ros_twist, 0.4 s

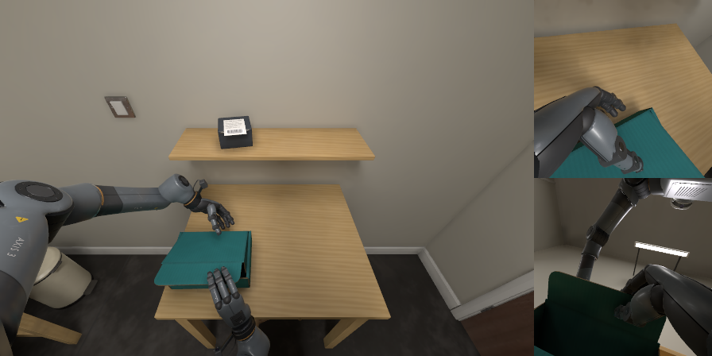R 365 147 941, 85 51 14, -16 0 99, 0, tips 17 40 124, 24 58 125, 6 54 125, -13 53 121. L 561 157 896, -61 -53 -59, -77 20 61, 83, tips 17 3 123, 28 -96 125, 6 -96 125, -17 -96 121. Base. Head 0 42. Camera 133 0 1521, 74 0 -67, 0 -100 0

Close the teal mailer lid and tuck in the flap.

right_twist: {linear: {x: 0.000, y: 0.000, z: 0.000}, angular: {x: 0.00, y: 0.00, z: 0.00}}
right_gripper: {position: 0.000}
right_thumb: {thumb_x: 0.000, thumb_y: 0.000, thumb_z: 0.000}
right_index: {index_x: 0.000, index_y: 0.000, index_z: 0.000}
right_middle: {middle_x: 0.000, middle_y: 0.000, middle_z: 0.000}
right_ring: {ring_x: 0.000, ring_y: 0.000, ring_z: 0.000}
left_twist: {linear: {x: -0.026, y: -0.006, z: -0.023}, angular: {x: 0.01, y: 0.03, z: 0.00}}
left_gripper: {position: 0.083}
left_thumb: {thumb_x: 0.000, thumb_y: 0.000, thumb_z: 0.000}
left_index: {index_x: 0.000, index_y: 0.000, index_z: 0.000}
left_middle: {middle_x: 0.000, middle_y: 0.000, middle_z: 0.000}
left_ring: {ring_x: 0.000, ring_y: 0.000, ring_z: 0.000}
cmd_vel: {linear: {x: 0.000, y: 0.000}, angular: {z: 0.000}}
head: {pan: 0.00, tilt: 0.00}
